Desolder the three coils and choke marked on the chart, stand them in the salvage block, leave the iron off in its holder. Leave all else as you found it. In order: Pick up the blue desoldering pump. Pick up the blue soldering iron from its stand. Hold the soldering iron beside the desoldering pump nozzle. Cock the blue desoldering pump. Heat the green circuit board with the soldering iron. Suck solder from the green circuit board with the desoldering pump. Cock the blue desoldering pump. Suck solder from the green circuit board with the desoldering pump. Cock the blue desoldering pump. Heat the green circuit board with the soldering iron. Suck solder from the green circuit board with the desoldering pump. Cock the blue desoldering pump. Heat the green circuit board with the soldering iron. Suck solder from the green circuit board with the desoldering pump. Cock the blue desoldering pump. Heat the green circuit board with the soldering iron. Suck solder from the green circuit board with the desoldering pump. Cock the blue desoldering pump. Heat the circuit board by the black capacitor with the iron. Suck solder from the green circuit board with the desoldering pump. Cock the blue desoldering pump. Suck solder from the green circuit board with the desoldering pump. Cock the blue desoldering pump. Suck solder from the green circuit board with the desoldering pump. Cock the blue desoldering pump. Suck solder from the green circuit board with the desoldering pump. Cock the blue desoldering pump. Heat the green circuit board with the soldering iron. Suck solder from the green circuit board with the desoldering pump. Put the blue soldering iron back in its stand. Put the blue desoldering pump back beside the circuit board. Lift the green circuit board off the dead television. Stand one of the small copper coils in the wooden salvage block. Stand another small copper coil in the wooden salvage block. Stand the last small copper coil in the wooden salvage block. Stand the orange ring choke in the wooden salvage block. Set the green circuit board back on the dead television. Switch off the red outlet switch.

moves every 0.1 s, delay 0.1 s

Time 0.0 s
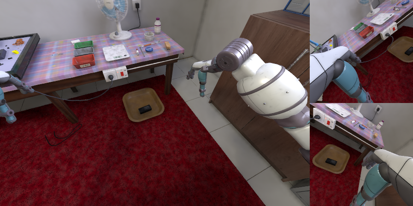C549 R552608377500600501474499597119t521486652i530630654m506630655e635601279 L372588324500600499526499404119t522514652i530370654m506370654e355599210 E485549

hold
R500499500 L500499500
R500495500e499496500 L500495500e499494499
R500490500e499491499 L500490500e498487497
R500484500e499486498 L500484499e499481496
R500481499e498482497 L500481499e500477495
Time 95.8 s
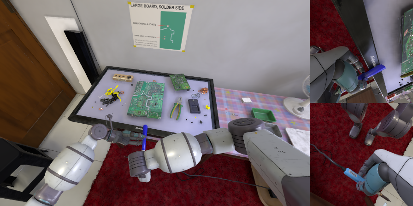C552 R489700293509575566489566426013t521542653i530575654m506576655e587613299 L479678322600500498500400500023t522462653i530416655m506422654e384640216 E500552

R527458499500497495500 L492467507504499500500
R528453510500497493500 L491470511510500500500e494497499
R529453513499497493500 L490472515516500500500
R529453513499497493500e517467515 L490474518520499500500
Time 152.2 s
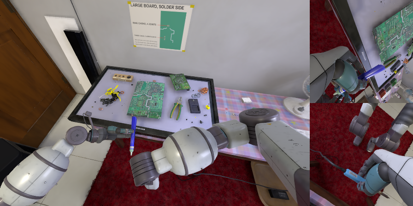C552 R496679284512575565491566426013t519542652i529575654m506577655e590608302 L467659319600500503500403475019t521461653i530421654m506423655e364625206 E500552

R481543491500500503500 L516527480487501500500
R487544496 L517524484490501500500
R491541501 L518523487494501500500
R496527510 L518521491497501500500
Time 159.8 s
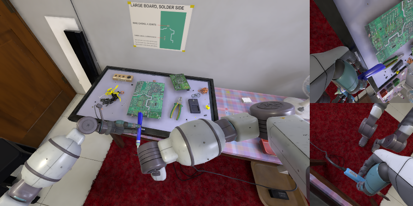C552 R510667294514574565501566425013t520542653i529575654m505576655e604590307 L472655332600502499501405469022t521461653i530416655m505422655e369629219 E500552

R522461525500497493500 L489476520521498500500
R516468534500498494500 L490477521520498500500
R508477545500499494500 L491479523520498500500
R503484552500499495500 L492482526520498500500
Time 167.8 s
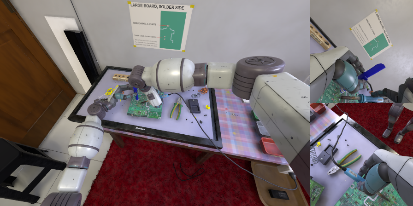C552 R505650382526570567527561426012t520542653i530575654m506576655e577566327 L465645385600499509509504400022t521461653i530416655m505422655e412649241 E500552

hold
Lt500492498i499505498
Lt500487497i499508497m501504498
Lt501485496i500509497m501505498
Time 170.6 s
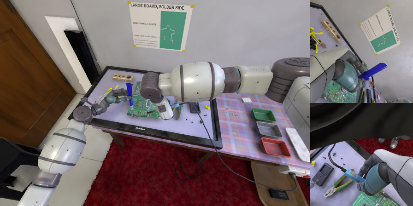C552 R518642349523571567519564425013t519542653i529574654m506577655e602565318 L459637365599504510511472405016t521457652i530420654m505423654e381638222 E500552

R499510444500503506500 L498503470482500501500
R499510445500503505500e511514490 L498503471482500502500
R499510445500503505500t503529489 L498504470482500502500
R498509445500502505500 L498504471482500501500
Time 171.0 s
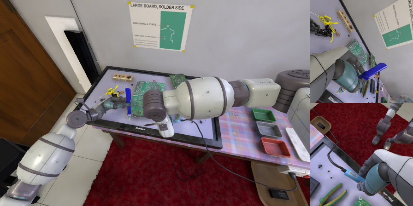C552 R517646330520572566512565425013t518542653i529574654m506577655e606570315 L458638355599508510512452413016t521457652i530420654m505423654e372632217 E500552

R499510445499502506500 L499505471482500501500
R498511447499502506500 L500505472482500501500
R496514449500503505500 L502508472482501502500
R489519456500503505500 L504512472482501502500
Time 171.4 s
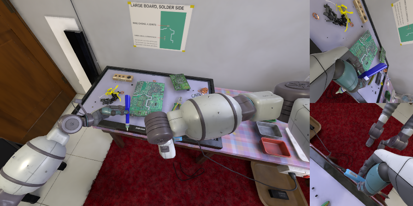C552 R516651306516574566504566425013t519542653i529574654m506577655e609580309 L458641341599512509514430430016t521457652i530420654m505423654e362624211 E500552

R482526464500502504500t504529489 L507517471482501501500
R476533472499502504500 L510522470482500501500
R472538476499502504500e474532496 L512525472482500501500
R469540479500502505500 L513526473482500502500
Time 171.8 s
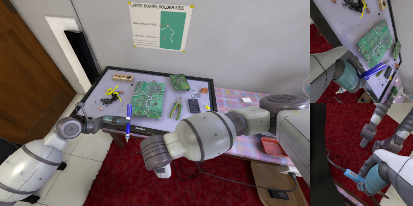C552 R510661293514574566498566425013t519542653i529574654m506577655e603590308 L460647331599514506515417447016t521457652i530420654m505423654e360621209 E500552

R469541480500501505500 L514527473482501502500
R469541480500501505500 L514527473482500502500
R471541481500501504500 L515527473482500501500
R474542485500501504500 L516527475484500501500
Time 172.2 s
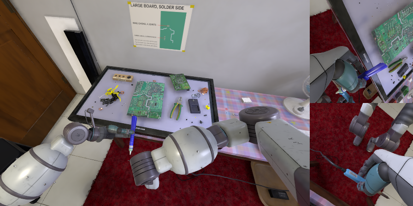C552 R496679284512575565491566426013t519542653i529574654m506577655e589607303 L467659318598518502517405472016t521457652i530420654m505423654e361623208 E500552

R480543490 L516525479486500501500
R487544496 L518524483490501501500
R491541501 L518523487493501501500
R496527510t505529489 L518522491
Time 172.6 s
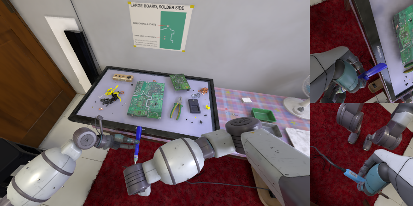C552 R488697280511575565489566426013t519542653i529574654m506577655e583616298 L473669310598518499518402489016t521457652i530420654m505423654e366627209 E500552

R499511520e502494505 L518520493
R501501527e505488510 L512518497
R501500528e505488509 L507516499
R501500519e504493505 L501510501
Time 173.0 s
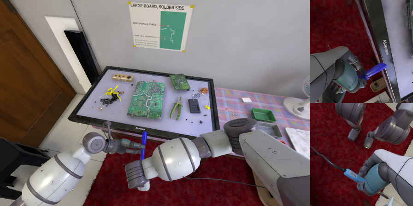C552 R488702288510575565489566426013t519542653i529574654m506577655e584613301 L479677308598518498518402491016t521457652i530420654m505423654e370630208 E500552

Re502496502
R500499500
hold
hold
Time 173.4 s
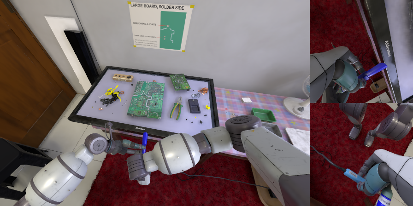C552 R488702292510575565489566426013t519542653i529574654m506577655e584612301 L480679308598519498518402491016t521457652i530420654m505423654e371631208 E500552

R500500508 L500502502498499498500
R501500516 L499503504497499496500
R501500520 L499503506497499494500
R501500518 L499501507498499494500
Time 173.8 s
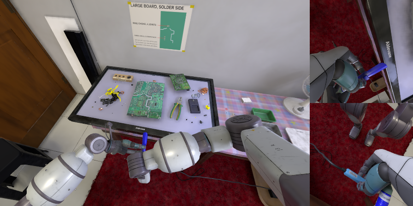C552 R488702296510575565489566426013t519542653i529574654m506577655e585610302 L479680309599515499515401494016t521457652i530420654m505423654e372631209 E500552

R500500514 L500501507498499496500
R500500512 L500500507
R501500515 L500499509t500489497m501508497
R501500518t506529488 L501499512
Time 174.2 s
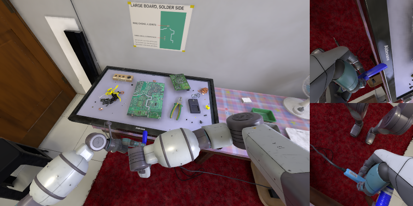C552 R488702301510575566490567426013t519542653i529574654m506577655e585609304 L479680312599510499510401496016t521457652i530420654m506423654e373633211 E500552

R501500521 L501498515
R501501522 L500498516
R501501523 L501498515
R502501523 L501499514
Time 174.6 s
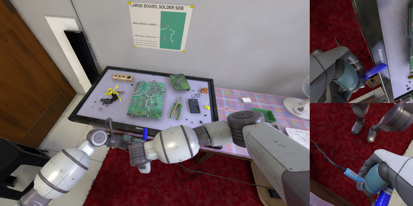C552 R488701307509574567490568427013t520542652i529575654m506576655e585607305 L479680317599511499511401496016t521457652i530419654m506422654e375634216 E500552

R502501521 L501499512
R502501518m501488495 L500499509
R501502515
R502502513
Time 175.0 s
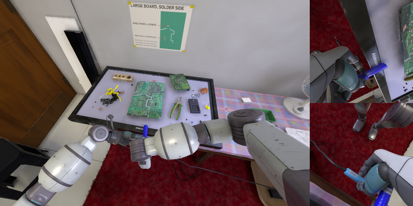C552 R488701312509572568490569428013t520542652i529575654m506576655e585606306 L480680322599511499511401496016t521456652i530419654m506421654e376635219 E500552

hold
hold
Lt500491497m500510495
hold
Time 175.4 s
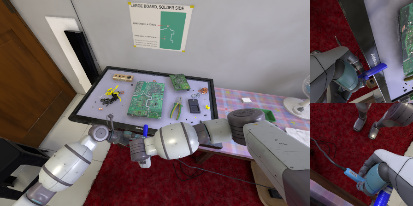C552 R488701312509572569491570429013t520542652i529575654m506576655e585606306 L480680322599511499511401496016t521456652i530419654m506421655e376635219 E500552

hold
R502502510
Lt500495499i500504499m500506498
Lt500499500i500501500m500501500
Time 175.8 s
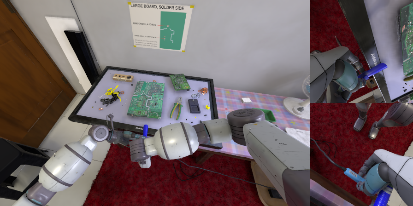C552 R488701312509571569491570429013t520542652i529575654m506576655e585606306 L480680322599511499511401496016t521456652i530419654m506421654e376635218 E500552

Lt500501500i500499500m500499500
hold
Lt500501500i500501500
Lt500502500i500501500m500500499
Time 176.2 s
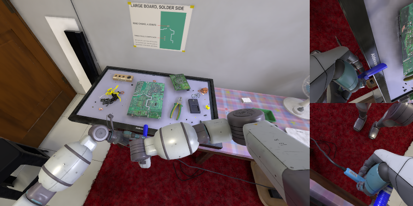C552 R488701312509571570491570429013t520542652i529575654m506576655e585606306 L480679322599511499511401496020t521457652i530415655m506419655e376635219 E500552

Lt500503500i500500499m500498499
hold
hold
hold
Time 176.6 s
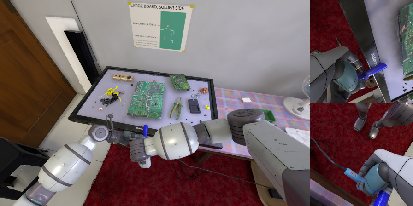C552 R488701312509571570491570429013t520542652i529575654m506576655e585606306 L480679322599511499511401496024t521460652i530413654m506417654e376635219 E500552

L500502502500501498500m500501501
L500503504499501496500
L500504506498501494500i500502499m500501500
L500504506497501493500i500502500
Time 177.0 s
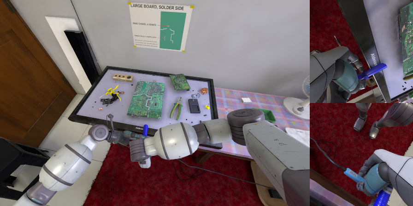C552 R488701312509571570491570429013t520542652i529575654m506576655e585606306 L480680322600508498508400496024t521460652i530414654m506417654e377635219 E500552

L500503505497501494500
L500502504
L500501502500500499500
L500501501
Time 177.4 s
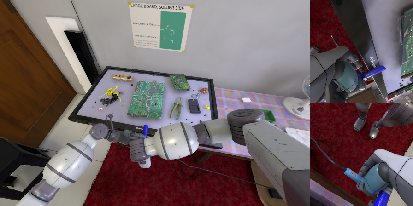C552 R488701312509571570491570429013t520542652i529575654m506576655e584606306 L480680324600500497500400499025t520462653i530415654m506418654e379636220 E500552

hold
Lt501498499
hold
Lt502498499
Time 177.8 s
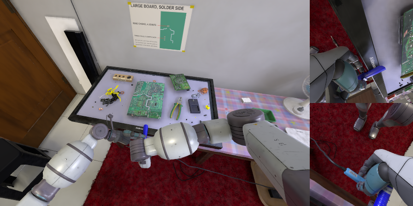C552 R488701312509571570491570429013t520542652i529575654m506576655e584606306 L480680324600500497500400499025t520461652i530415654m506418654e379637220 E500552

L500502502t502497500
hold
hold
Li500499500
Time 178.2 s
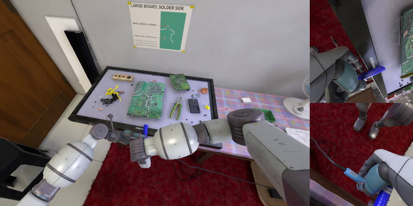C552 R488701312509571570491570429013t520542652i529575654m506576655e584606306 L480680324600500497500400499025t521462653i530415654m506418654e379637220 E500552

Lt501496499
L501501501t501500500
Lt501501500i500503500m500504500
Lt501502501i500503501
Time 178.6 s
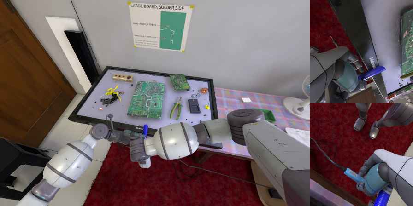C552 R488701312509571570491570429013t520542652i529575654m506576655e584606306 L480680324600500497500400499026t521462653i530414654m506418654e379637220 E500552

Lt500501500m500504500
Li500498500m500504500
Lt500497499i500502499m500499500
Lt500496499m500500499
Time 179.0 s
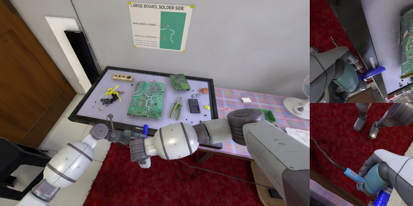C552 R488701312509571570491570429013t520542652i529575654m506576655e585606306 L480681324600500497500400499025t521464653i530416655m506422655e379637220 E500552

hold
Lm500501500
hold
hold
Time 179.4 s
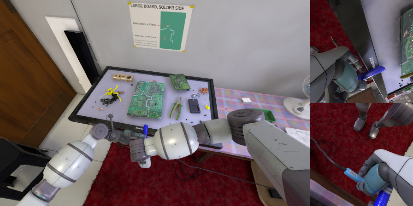C552 R488701312509571570491570429013t520542652i529575654m506576655e585606306 L480680324600500497500400499023t521463653i530417654m506421654e379637220 E500552

R502501500 L500501499
R502501490
R501502481e502503497 L500501499
R500501472e501505496 L500500499t501497500
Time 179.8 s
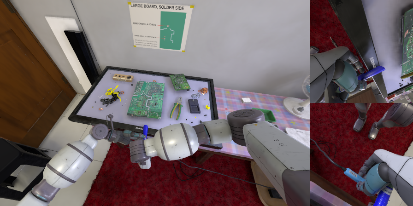C552 R488701309509573568490569428013t521542652i529575654m506576655e585607305 L480681323600500497500400499023t520462653i530417654m506421654e379637220 E500552

R499500463e500509493 L500498499
R500497459e500511491 L499494499
R507488461e506506493 L497483500
R515477469 L495472501
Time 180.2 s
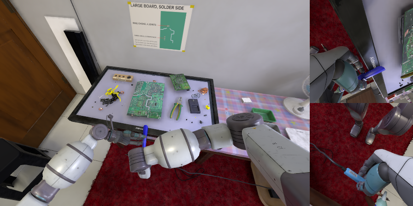C552 R488701295510575565489566426013t521542652i529575654m506576655e585611302 L480679323600500497500400499023t521462653i530417654m506421654e378636219 E500552

R523465485500499498500 L493466504501500500500
R527457500500498495500 L492466506504500500500
R529452510500498494500 L490469511511500500500
R529451513499498493500 L490473515517499500500
